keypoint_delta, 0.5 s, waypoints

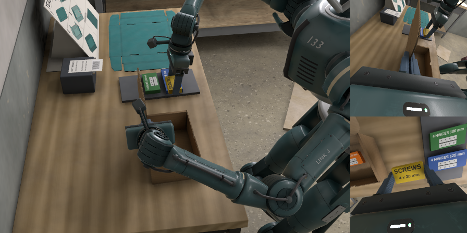R -18 864 1200, -16 99 -1, -18 -1 98, 75. L -85 776 899, -15 43 89, 99 -1 17, 3. Base. Camera 970, -1 64 77, 100 2 0

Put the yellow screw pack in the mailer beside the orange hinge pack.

R513497350493499510497498492 L500501500496500499505500500 B500500500
